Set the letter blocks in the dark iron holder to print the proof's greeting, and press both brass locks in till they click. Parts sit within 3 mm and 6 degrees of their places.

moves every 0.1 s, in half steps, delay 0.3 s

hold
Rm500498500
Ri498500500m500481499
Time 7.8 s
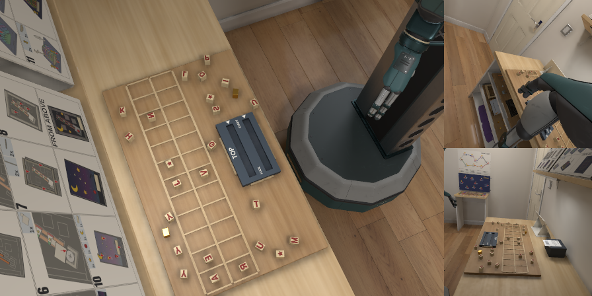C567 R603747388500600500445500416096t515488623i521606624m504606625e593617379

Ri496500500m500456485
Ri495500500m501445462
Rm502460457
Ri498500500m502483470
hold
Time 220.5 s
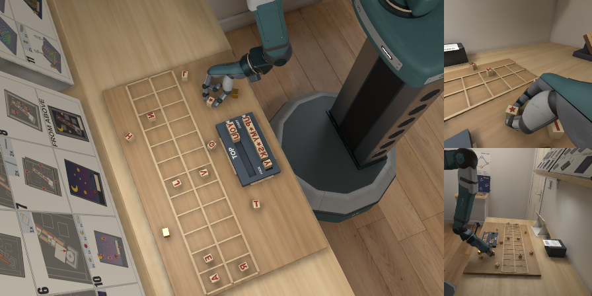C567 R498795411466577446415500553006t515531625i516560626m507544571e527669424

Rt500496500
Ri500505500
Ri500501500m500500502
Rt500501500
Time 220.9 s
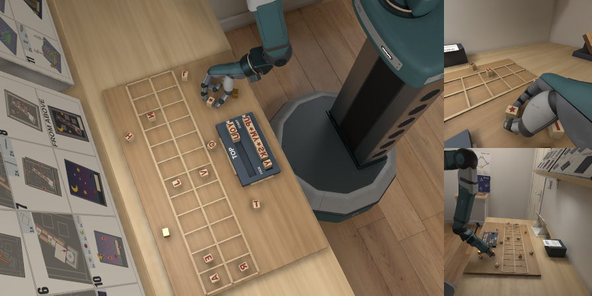C567 R498795411466577446415500553017t515524625i515567626m507544572e527669424

R500498500t500499500i500501500
R498484499505496497500
R498472499513490491500
R497474497528476485500
R494484494541462481500
R492488493548454481500
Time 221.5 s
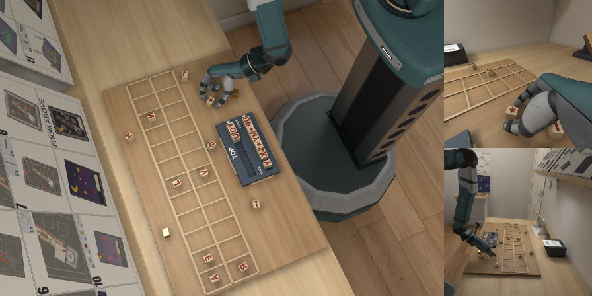C567 R498793411467578446415500552019t515523625i515570626m507544574e528667424

R494490492546448485500
R496490492545446491500
R499492491544444495500
R499494491542442500500
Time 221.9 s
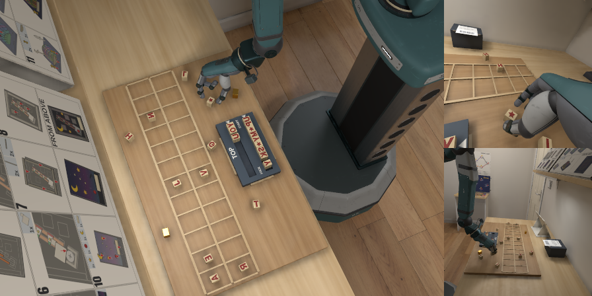C567 R498790410488593464404499530020t515523625i515571626m507544574e532655424

R499494491540442506500
R502494492539442510500
R504494493538442512500
R506496494538444518500
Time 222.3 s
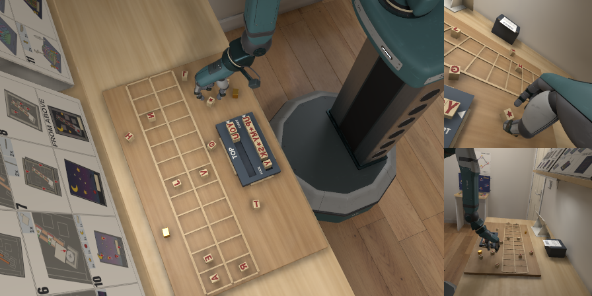C567 R498789410500600495401500488020t515523625i515571626m507544574e535649422

R506498494537444524500
R508498494535448528500
R509500497534452532500
R509504499528462532500
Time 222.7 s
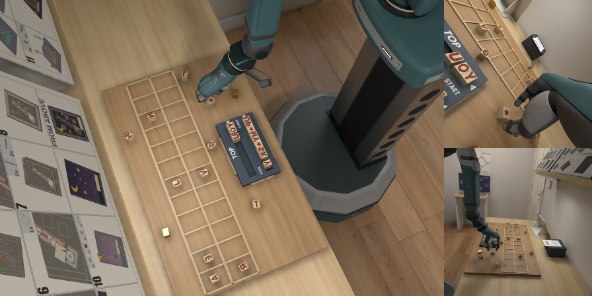C567 R498787410487597521415500448020t515523625i515571626m507544574e536648419

R506506500521474525500
R503506499512486514500
hold
R500500500
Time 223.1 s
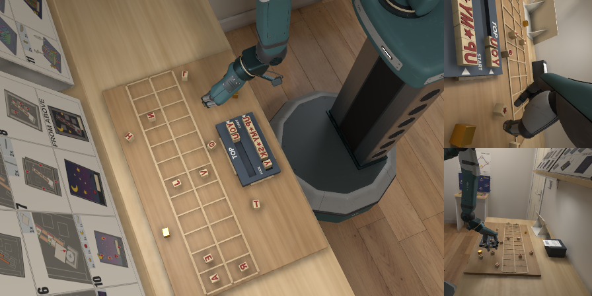C567 R498787409457583534438500422020t515523625i515571626m507544574e535653416

hold
R500502500499500502500
R501512496501496504500
R502522494504494508500
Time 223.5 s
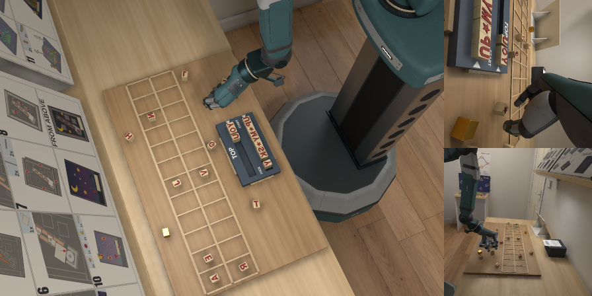C567 R498787409449578536443501418020t515523625i515571626m507544574e534655415

R501524496
R501520498t500506500i500494500
hold
Rt500506500i500493500
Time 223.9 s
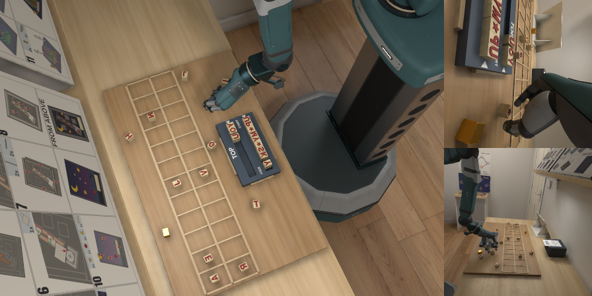C567 R498790409446576535445500416020t515523625i515571626m507544574e533659414

Rt500505500i500493500
Rt500505500i501493500
Rt500501499i500497499
Rt501503499i501496499m500499499
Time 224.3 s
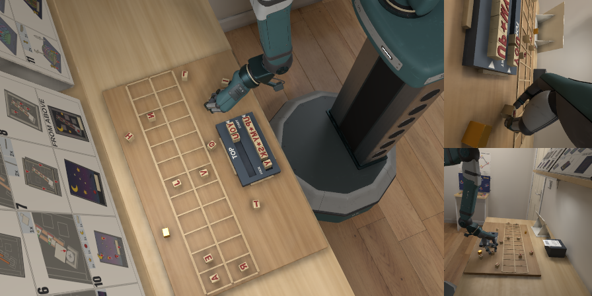C567 R498792409445576535446500416010t515529625i515564626m507544574e532662413

R500502500m500499498
Rm500500497
R498500499492508491500t500503499i500497499
R496498501485518481500
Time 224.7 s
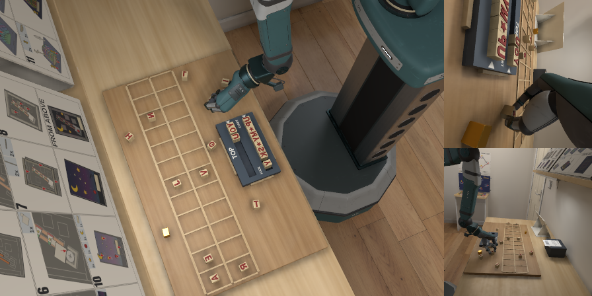C567 R498792409445576535446500416008t515529625i515561626m507544574e532662413

R496498501480524475500
R496498501477530472500
R496498501475534473500
R496496501474536475500
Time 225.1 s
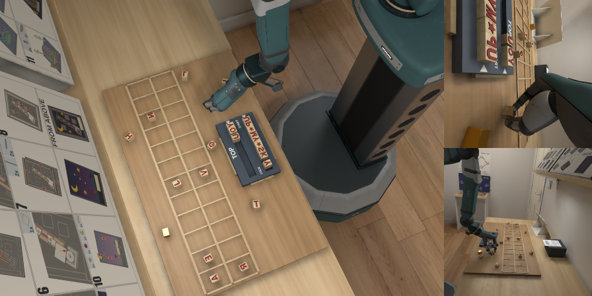C567 R498792408455583534439499421009t515529624i515561626m507544571e532660414

R496498501475538480500
R495498503474538482500
R495500503474540483500
R497500503473540485500
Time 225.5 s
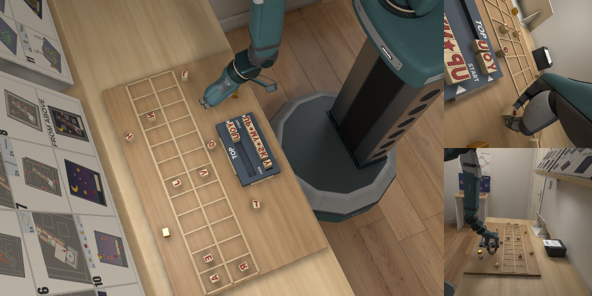C567 R498792408480595525420499439009t515529624i515561626m507544571e534654417

R497500503474540490500
R499500504473540492500
R499500504473540494500
R501500504472540496500
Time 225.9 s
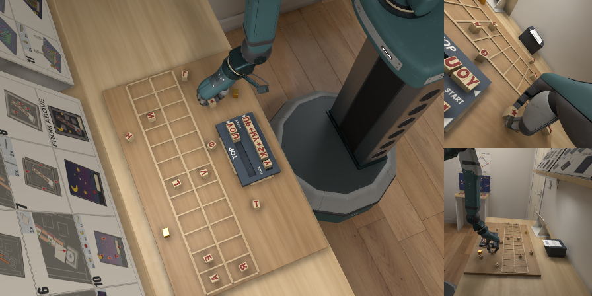C567 R498792408497600509406500466009t515529624i515561626m507544571e534652419

R501502504471540497500
R501502504471540499500
R501502504474534502500
R501498503478526504500
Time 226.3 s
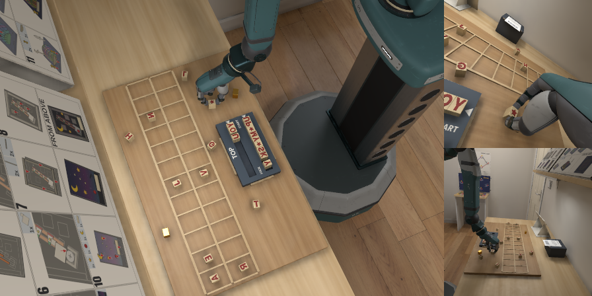C567 R498792408501599488400500495008t515529624i515561626m507544571e534653421

R503480499
R505460491500498500500
R519456464509480499500
R535464435513466498500
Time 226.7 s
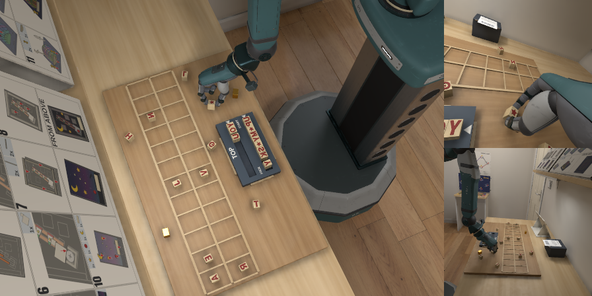C567 R498792408495596471402500518009t515529624i515561626m507544571e532655422

R544476419515460500500
R549486410515458500500
R551496409514456502500
R548504412512458502500
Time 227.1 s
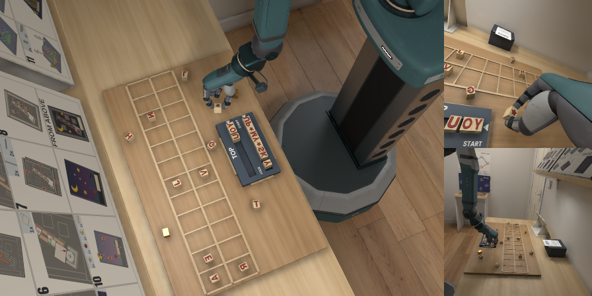C567 R503784399500597477400500501009t515529624i515561626m507544571e538646417

R540510426510466501500
R529510446506474502500
R518506470504486501500
R508502488
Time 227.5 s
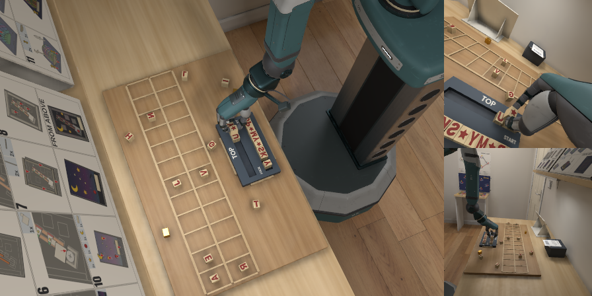C567 R514783382504599488404500471009t515529624i515561626m507544571e544644405

hold
R501500498498500499500
R501502498
R500508500497502501500
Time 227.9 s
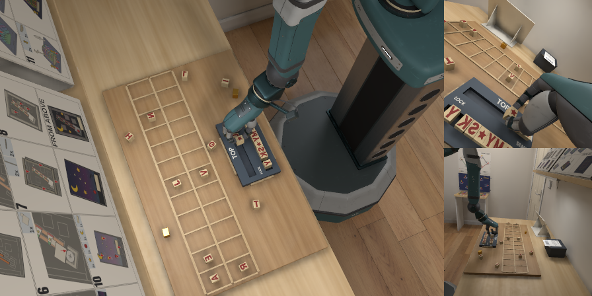C567 R517784377504599491407500462009t515529624i515561626m507544571e546645400

R497514501
R496516499497502501500
R498514499
R500510500
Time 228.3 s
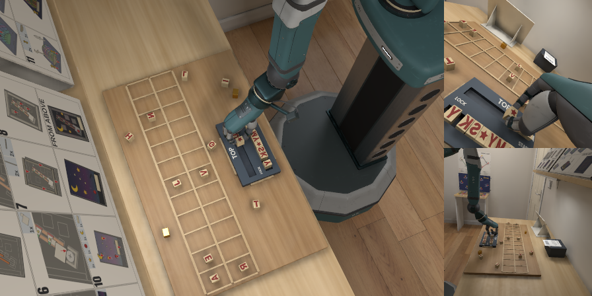C567 R517786376503599489407499463009t515529624i515561626m507544571e545646399

R499508502
R500508500
R500508500
R499508502
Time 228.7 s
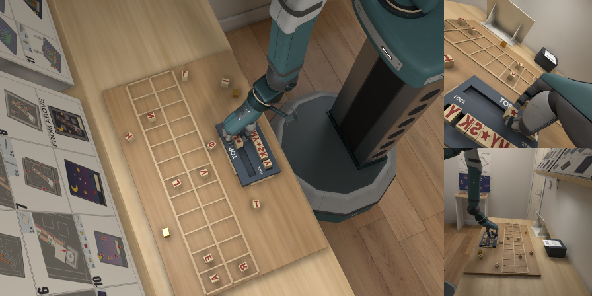C567 R516788376503599489407499464009t515529624i515561626m507544571e544649398

R499510504
R498508506
R498504508502500501500
hold
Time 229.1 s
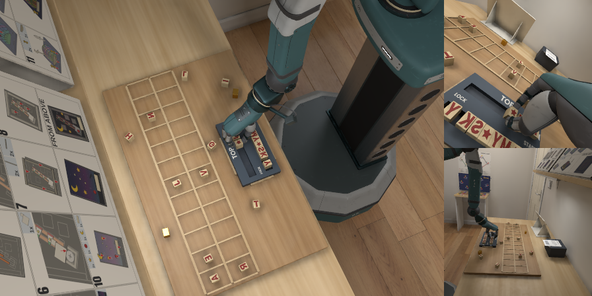C567 R516790376503599489407499464009t515529624i515561626m507544571e543650398

R499502504t501502500i500498500m500500499
Rt500501500i500499500
Rt500499500i500501500m500500501
Rt500497500i500504500m500500501
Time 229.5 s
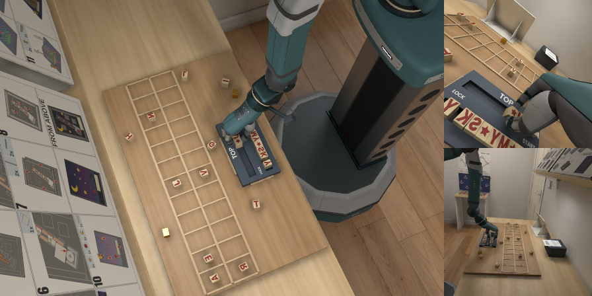C567 R516791377503599489407499464009t515529624i515561626m507544571e542651398

Rt500495500i500506500
Rt499493500i499509500m500500501
Rt499493500i499508499m500500502
Rt499494500i499506499
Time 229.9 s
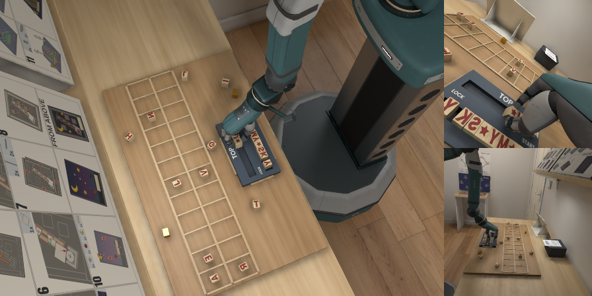C567 R516791378503599490407499464011t516528624i516563626m507544571e542651399

Rt500495500i500502500
Ri500499500m499499501
Ri500497500
hold
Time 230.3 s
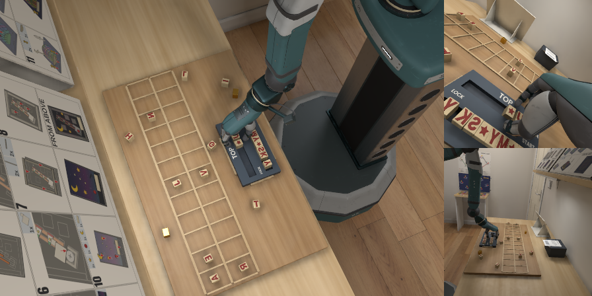C567 R516791378503599490407499464021t515522624i515571625m507544573e542651399

Rt500498501
Rt500499501
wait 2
R502502494500498500500t500499500
R505502491503496499500t500505500i500496500
R504502493
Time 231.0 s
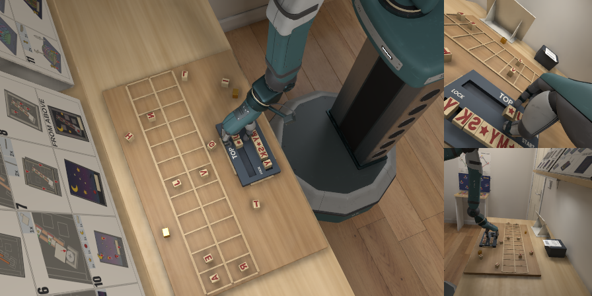C567 R516791378503599490407499464020t515521624i515569625m506543574e542651399

Rt501505500i500496500
Rt501505500i500496500
Rt501505500i500496500
Rt501505500i500495500
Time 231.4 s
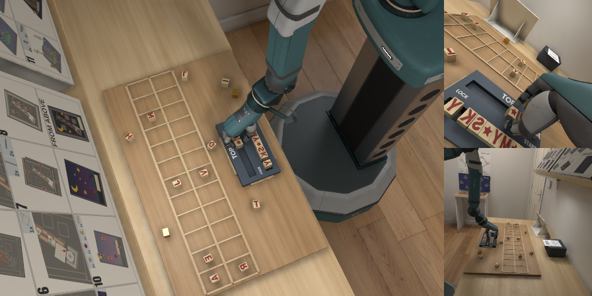C567 R517791377504600491408500462016t514524625i515566625m506543574e543651398

Rt500506500i500495500
R498502499t500505500i500495500
Rt500503499i500497499
Rt501508497i501493497m500500499
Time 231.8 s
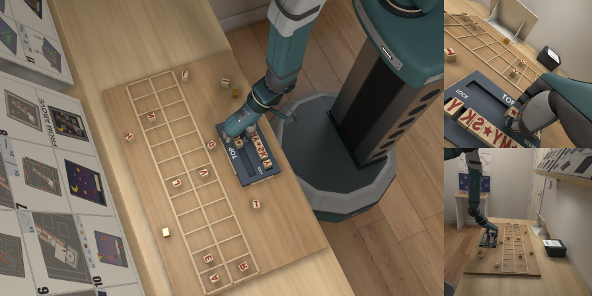C567 R517791377504600491408500462009t515529625i515563626m506543574e543651398

Rt501512496i502488496m500500497
Rt501514496i502487496
Rm500500497
R499500502m500500497
